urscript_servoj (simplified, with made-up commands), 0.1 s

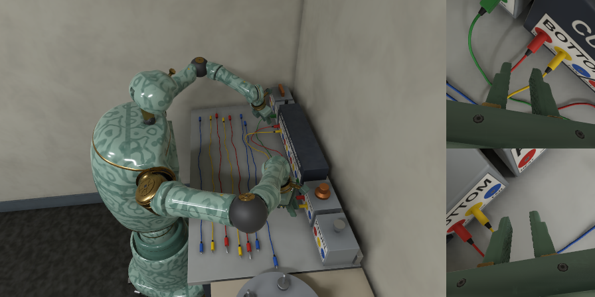R joints 128 43 -128 111 -127 83 -96, 548 -272 97, 31 -24 -92, -62 -79 -1, 24. L joints 116 41 -115 92 99 -78 97, 633 264 96, 37 13 -92, 33 -94 0, 24. Torso joints 237. Base. Camera 217 -813 989, 12 72 -68, 97 -23 -7
right: servoj([2.2334, 0.7447, -2.2357, 1.9430, -2.2205, 1.4519, -1.6798])
right: rq_move(200)
left: servoj([2.0259, 0.7073, -2.0097, 1.6073, 1.7236, -1.3606, 1.7006])
left: rq_move(198)
set_torso([0.237])
set_base([0.000, 0.000, 0.0000])

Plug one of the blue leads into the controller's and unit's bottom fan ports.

right: servoj([2.2609, 0.7947, -2.2659, 1.9854, -2.2360, 1.5650, -1.5235])
left: servoj([2.0800, 0.7292, -2.0858, 1.6450, 1.7664, -1.4337, 1.9521])
set_base([0.000, 0.000, -0.0002])
